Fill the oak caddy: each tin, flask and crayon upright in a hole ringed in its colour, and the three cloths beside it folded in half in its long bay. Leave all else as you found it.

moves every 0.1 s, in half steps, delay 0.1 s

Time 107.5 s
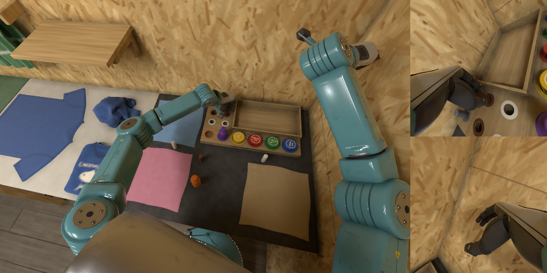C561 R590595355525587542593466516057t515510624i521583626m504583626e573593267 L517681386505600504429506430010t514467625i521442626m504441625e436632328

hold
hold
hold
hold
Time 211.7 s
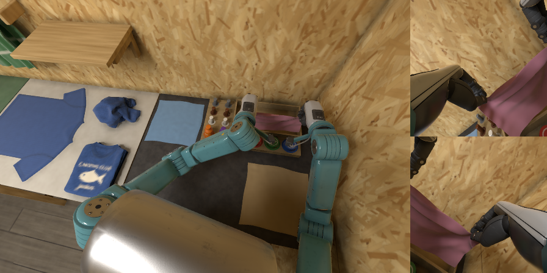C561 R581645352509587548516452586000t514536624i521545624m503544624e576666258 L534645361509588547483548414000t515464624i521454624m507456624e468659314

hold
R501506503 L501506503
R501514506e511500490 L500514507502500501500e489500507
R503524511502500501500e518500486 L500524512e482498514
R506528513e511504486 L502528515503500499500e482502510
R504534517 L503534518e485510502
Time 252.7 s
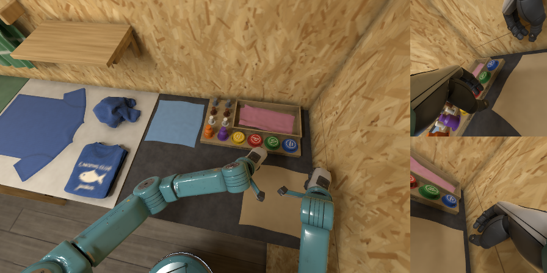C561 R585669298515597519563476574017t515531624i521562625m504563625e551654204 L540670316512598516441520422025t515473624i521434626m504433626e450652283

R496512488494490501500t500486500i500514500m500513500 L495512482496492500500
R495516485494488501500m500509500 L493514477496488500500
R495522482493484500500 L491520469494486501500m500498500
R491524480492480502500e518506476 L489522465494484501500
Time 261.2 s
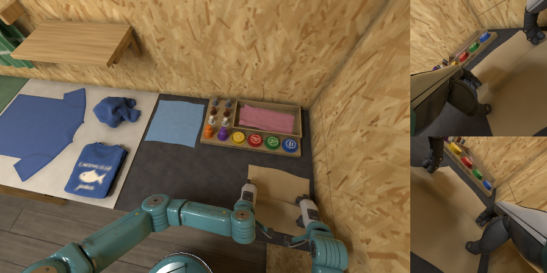C561 R578692273507600505524493597055t515514624i521583625m504583625e559667179 L533691287507600505477507403051t516483624i521417626m504416625e453663271

R498508485t501490501 L499508487t500514500
R499508487 Lt500515500
R499508490t500491500 L498510492t500514500
Rt500491500 Lt500514499
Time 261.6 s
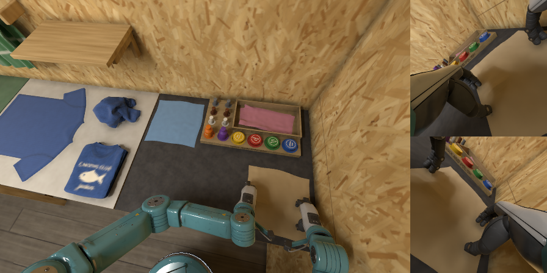C561 R577691271507600505524493597057t516511625i521583625m504583625e559667177 L533691286507600505477507403055t516487625i521417626m504416625e453664271

Lt499514499
hold
Lt499513500
hold
R500506496 L499506494t499513499
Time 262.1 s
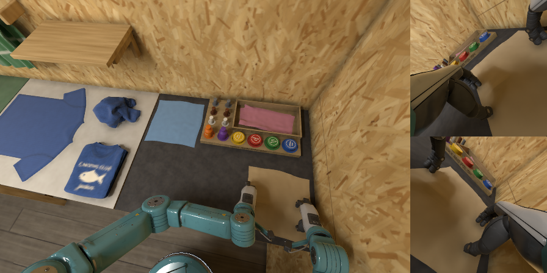C561 R577691271507600505524493597059t516509625i521583625m504583625e559667177 L533691286507600505477507403059t515490625i521417626m504416625e453664271

R500500496t499493499 L500502496
R501494498t499494499 L501496498t499510499
R501488506t499497499 L502490504t500505500
R502488515t500505500 L504486512500502500500t500496501
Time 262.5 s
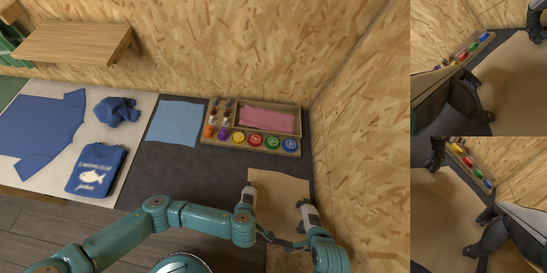C561 R578690271507600505524494597065t515503624i521583625m504583625e559667178 L533690286507600505476507403070t514501624i521417626m504416625e454663271

R507492526500502500500t500507500 L507490519500504500500t501490501
R510498532497504501500 L510496525498504499500t501490500
R510502537 L510502530497502501500t500493500e501486513
R509504534 L506506528
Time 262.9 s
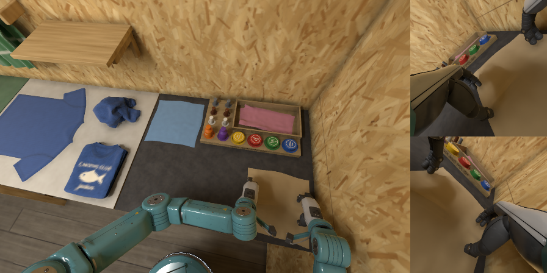C561 R579689277506600503525495597059t515510624i521583625m504583625e559664185 L535689290507600504474505404060t515491624i521417626m504416625e454661273

R508508529498500499500 L505508522
R506508520 L503510514498500499500t500499500
R501510513500500500500 L501508510
R501506506 L501506506
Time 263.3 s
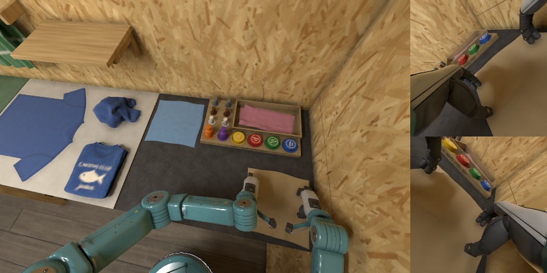C561 R580691282507600503525496597058t515510624i521583625m504583625e558662189 L535691294507600503474504403058t515490624i521417626m504416625e454660273

L502504501
hold
hold
R500502500
L500500500499500502500
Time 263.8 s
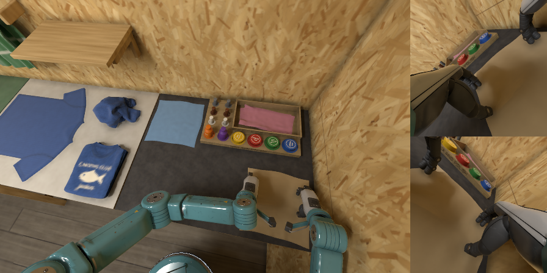C561 R580691282506600503526496597058t515510624i521583625m504583625e557662189 L536691294507600503474505403058t515490624i521417626m504416625e454660273

hold
hold
R498502499
hold
hold
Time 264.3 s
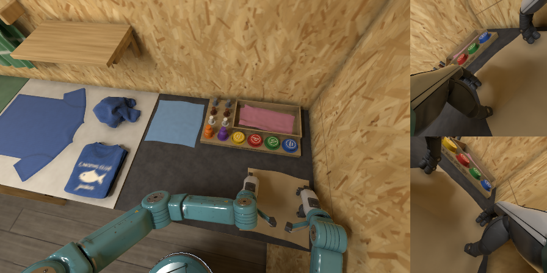C561 R580692282506600503526496597058t515510624i521583625m504583625e557662189 L535691294506600502474504403058t515490624i521417626m504416625e454660273

hold
L499500497
L497500493
R501500498 L498500492
R501502498499500502500 L498502492
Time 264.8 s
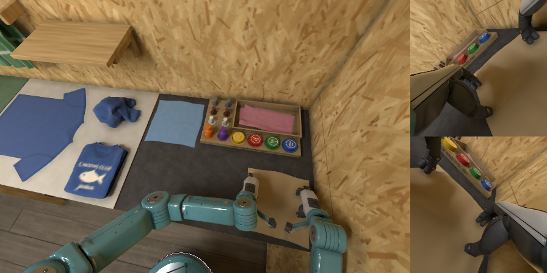C561 R580692282506600503526496597058t515510624i521583625m504583625e557662189 L535691293506600502474504403058t515490624i521417626m504416625e454660273

R500504500 L499506494
R500506500 L500508500
R500506500498500499500
Rt501500501 L500506500
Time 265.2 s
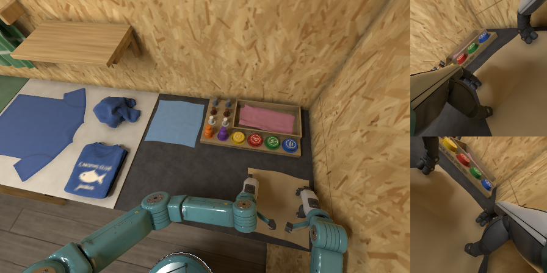C561 R580692282506600502526497597058t515510624i521583625m504583625e557662189 L535692293506600502474504403058t515490624i521417626m504416625e454661273

hold
hold
hold
Rt500505500i500494500m500494500 Lt500495500i500505500m500505500
Rt500511500i500489500m500489500 L501506503t500489500i500511500m500511500
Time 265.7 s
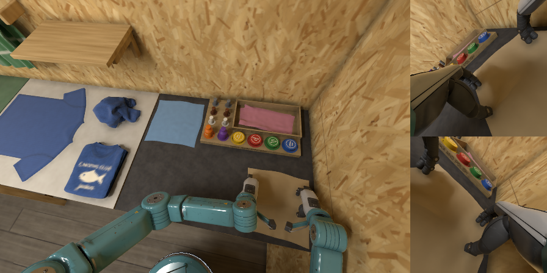C561 R580692282506600501526497597056t515511625i521582625m504582625e557661190 L535692292506600502474504403056t515489624i521418626m504417625e454661273

Ri500488500m500488500 L501506503500500500500t500488500i500512500m500512500
Rt500500499i500495500m500496500 Lt501500500m500511500
Rt501508499i500497499m500499499 Lt501492499i500504499m500501500
Rt501519497i500491498m500496498 Lt501500500i500503500m500501500
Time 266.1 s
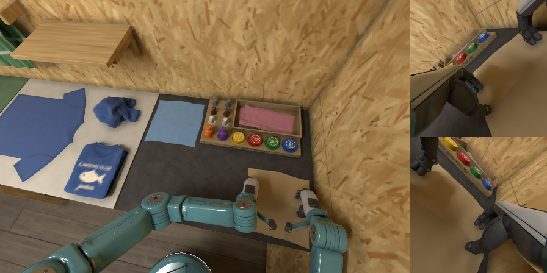C561 R580692282506600501526497597045t515513624i521572625m504573625e557662190 L535692292506600501474503403041t515486624i521430625m504430625e454661273

Rt502530494i499485496m500492497 Lt501495499i500504499m500502499
R501506503t503529493i499485496m500491498 Lt501484498i500510498m500507499
Rt502520494i500488497m500491499 Lt502473494i500516495m500510497
Rt499487504i501509503m500504502 Lt500499500i500498501m500500501
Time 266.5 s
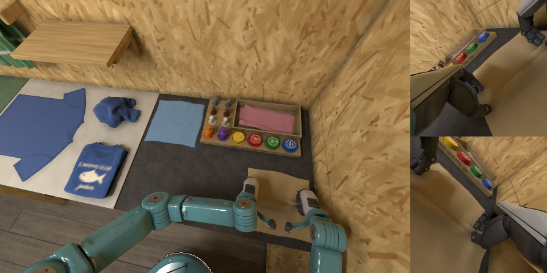C561 R580693282506600501526497597003t517542619i520556621m504563623e557662190 L535692292506600501474503403021t515474623i521440623m504435624e454661273

Rt499493504i500505503m500503502 Lt500498500i500499501m500501500
Rt500502501i500498501m500500501 Lt501493499i500504500m500503500
Rt500504500i500496500m500497500 Lt501486497i500511497m500506499
R502502501t500501500 L501502503t501490498i500507498
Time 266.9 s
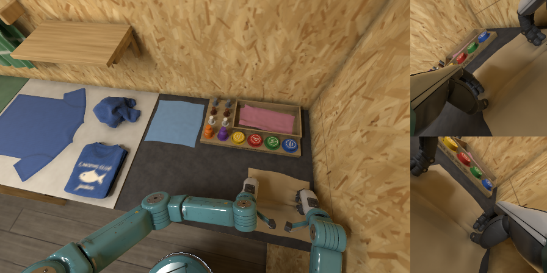C561 R580692282506600502526497597007t516539622i521558624m504564624e557662189 L535692293506600502474504403008t516465621i521445623m504439624e454661273

R501502503t499497501m500498500 Lt500499500i500502500m500503500
R501502503t499496502i500501501m500499501 L501500503t499505502i500498502
R501502503503500499500t499496502i500502501m500500501 L502500504t499506502m500501501
L501502506503500499500t499505502
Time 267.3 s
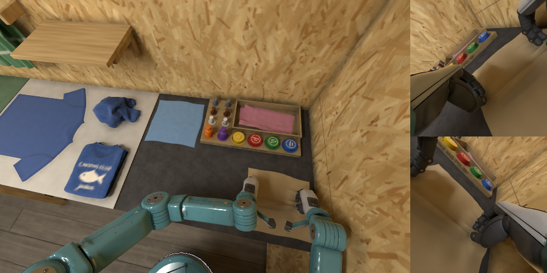C561 R580692283506600503526496597009t516536623i521559625m504563625e557662190 L535692293506600502474504403007t516465622i521445624m504442624e454661273

R502504501m500499500 Li500499501
R503504502 L501502503t500503501m500500501
R502504501503500499500t499497501 Lt500503501
R502506501t499491501i500507501m500505500 L501504503503500499500
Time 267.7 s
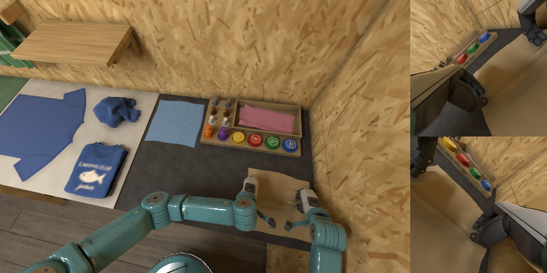C561 R580692283506600503526495597011t516535624i521560625m504562625e557662190 L535692294507600503474505403009t516467623i521444625m504443624e454661273

Rt499489500i500508500 L501504503
Rt499487500i500506500 Lt500502501
Rt499488501m500502500
R501504498t499489501 Lt500502501
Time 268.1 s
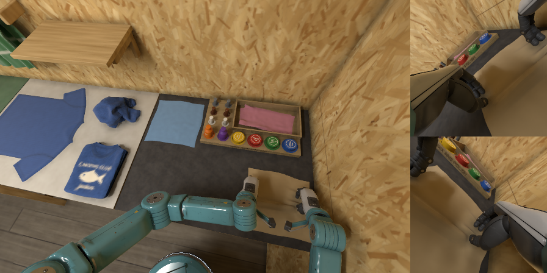C561 R581692284507600505526494596022t515529623i521567625m504567625e557662190 L536692294507600505474506404010t515469624i521444625m504443625e454661273

Rt499490502
Rt499491502
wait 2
L500500500
Rt500494501 L500494500t500507501i500493502m500493502
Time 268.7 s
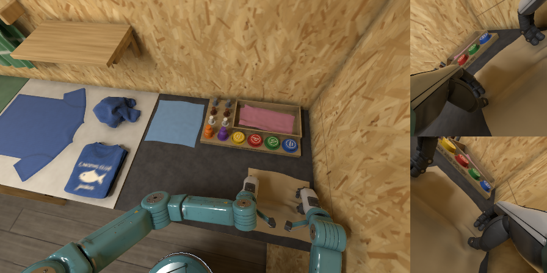C561 R581692284507600505526494596027t515525624i521567625m504567625e557662190 L536692294507600504474506404010t516469624i521444625m504443625e454661273

L501488498501504503500t499516501i500480502m500486501
Rt500495501 L502486497500508504500t500521500i500473500m500475500
L502490494500508504500t500517499
Rt500496501 L500494493500508504500t500510499i500487498m500485499
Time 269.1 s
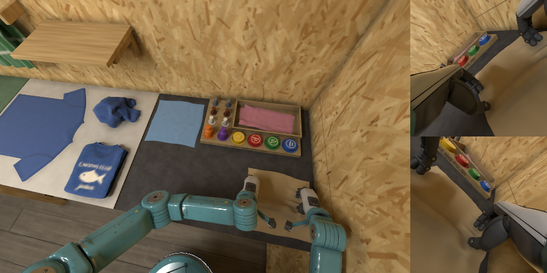C561 R581692284507600505526494596027t515525624i521567625m504567625e557662190 L536690294505600504472506404040t515483625i521427627m504428626e454660274

L499498490501510506500i500494500
L499502490501508506500
Rt500496501 L500504493500504504500
L499504494
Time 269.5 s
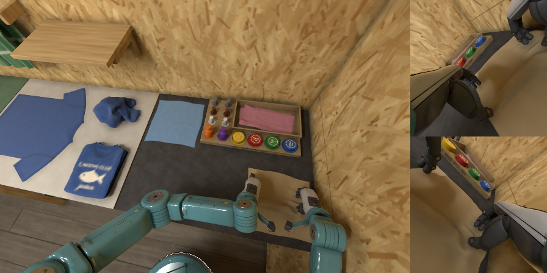C561 R581692284507600505526494596027t515525624i521567625m504567625e557662190 L535689292502600504465505406064t515493624i521413626m504414625e455659274

Rt500497501 L500506496
L499508497
Rt500497501 L501506498499500502500
L500504500
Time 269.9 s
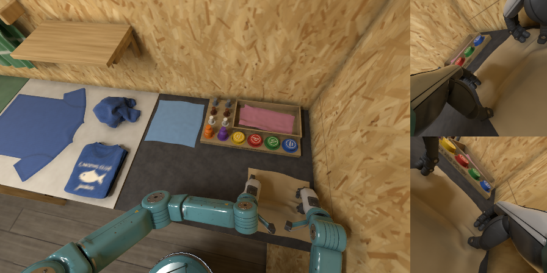C561 R581692284507600504526494596027t515525625i521567625m504567625e557662190 L535691291501600504465504406064t515493624i521413626m504414625e455660273

Rt500497501
hold
L500502500
Rt500497500
hold
Rt500498500
hold
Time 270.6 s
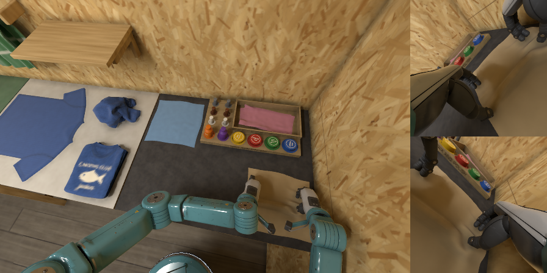C561 R581692284507600504526494596026t515526625i521567625m504567625e557662190 L535691291500600504465504406064t515493624i521413626m504414625e455660273

L502504501
L502506501
L500508500
L500506500
L501506503
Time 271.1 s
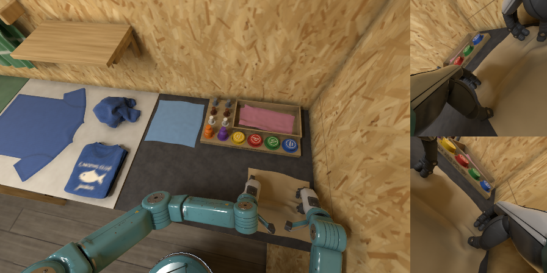C561 R581692283507600504526494596026t515526625i521567625m504567625e557662190 L535692291500600504465504406064t515493624i521413626m504414625e454660273

hold
Rt500498500 L503506507
L503504511501500498500t500499501
L501504513t501498501
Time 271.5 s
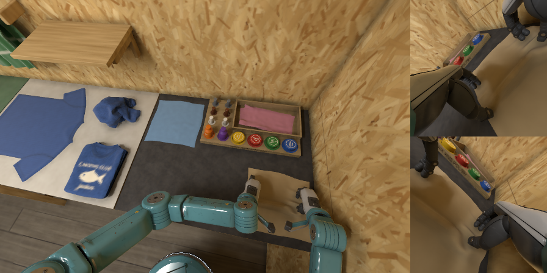C561 R581692283507600504526494596026t515526625i521567625m504567625e557662190 L535692292500600503465503406066t515494624i521413626m504414625e455660273

Rt500498500 L501504513
L503506514t501494500
L504506517t500492500
L504504517t500491500
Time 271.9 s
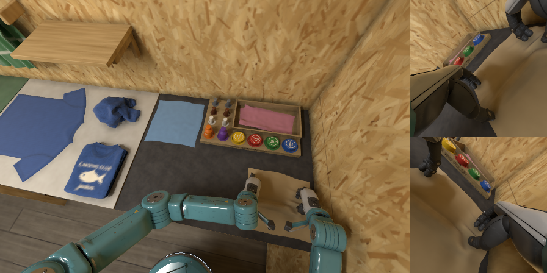C561 R581692283507600504526494596026t515526624i521567625m504567625e557662190 L536692293501600503465503407070t515499624i521413626m504414625e455659274

L504504517t500490500
L502504515t500490500
L501504513t500490501
L501506513
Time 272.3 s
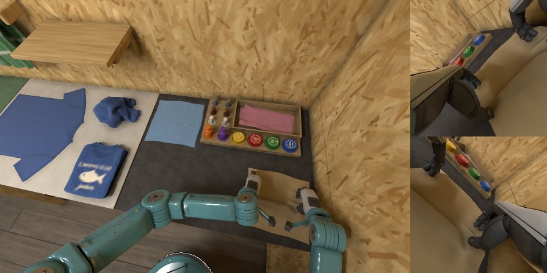C561 R581692283507600504526494596026t515526624i521567625m504567625e557662190 L536692296501600503465503406065t515494624i521413626m504414625e455658274

Rt500499501 L503506511
L502506508502500501500
Lt500491500
hold
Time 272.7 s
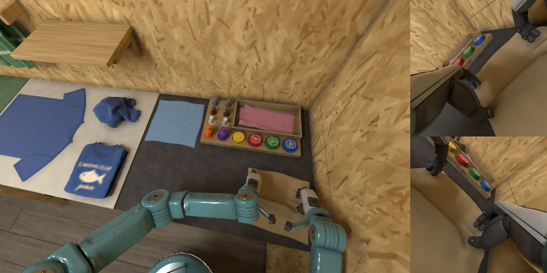C561 R581692283507600504526494596026t515526625i521567625m504567625e557662190 L537692297501600503464503407065t515493625i521413626m504414625e455658274

hold
L499506502503500499500
L497506498
L496506495e493502503
L495506492503500499500e493502503
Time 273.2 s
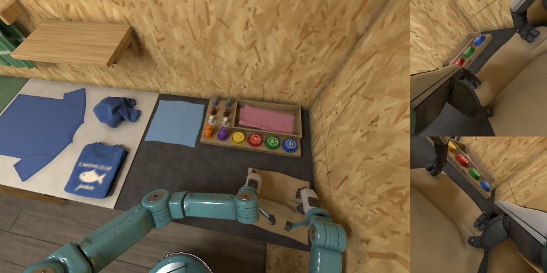C561 R581692283507600504526494596026t515526625i521567625m504567625e557662190 L537692297501600504464504407061t515490625i521413626m504414625e455658274

L496506488t501497499
L495506485503500499500t500499499
L496506483t500503500
L496504483t500507500
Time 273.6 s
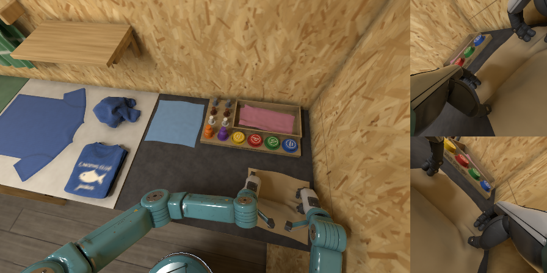C561 R581692283507600504526494596026t515526625i521567625m504567625e557662190 L536692295501600505464505407055t515483624i521413626m504414625e454659274

L497504482t500509501
Rt500499499 L496506483t500511500
L497506486t500511500
L497506489t501511500
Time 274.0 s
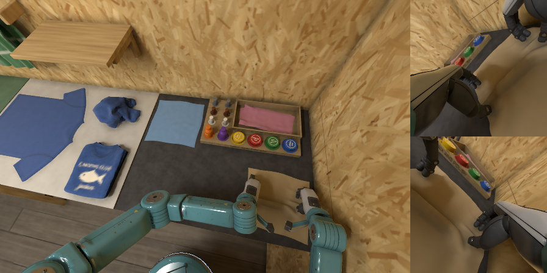C561 R581692283506600504526494596026t515526624i521567625m504567625e557662190 L535692291502600505464506407058t515486624i521413626m504414625e454660274

Lt501511500
Lt501510500
Rt501499501 Lt501510500
hold
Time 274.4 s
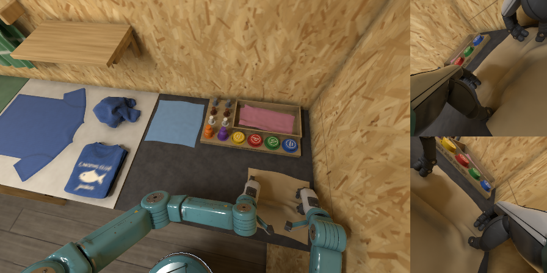C561 R581692283507600504526494596026t515526624i521567625m504567625e557662190 L535692291501600505464505407065t515493624i521413626m504414625e454660273

hold
Lt500507500
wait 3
R501498503t500492501i500507500m500506500 L500506500
R501488506499500502500t500485500i500512500m500512500 L501504503t500505500
R502486508t500478500i500517500m500515500 L501498503
R502492508499500502500t500486499i500513500m500513500 L501492503t500503500
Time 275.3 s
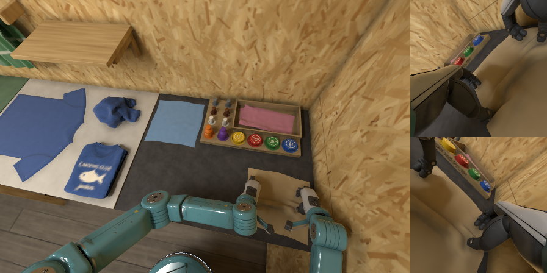C561 R581690284506600504526495597044t515516625i521576625m504576625e557660191 L535691291501600505464505407068t515496625i521413626m504414625e454660274

R502496508t500494500m500508500 L503490507500500500500t500501500
R502498508 L504492512t500496500
R502504508t500501500 L503498514t500495500
R502506508498500499500 L505500515
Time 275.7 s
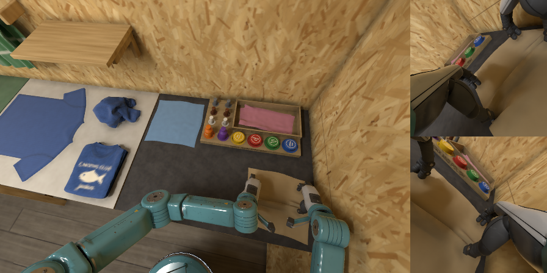C561 R581689286505600503526495597064t515506624i521586625m504586625e557659193 L535690292501600505464505407069t515498625i521413626m504414625e454659274

R501506506 L503504514497500501500
R502504504 L504506509
R502504501 L501506506t500499500
R500504500 L501504503
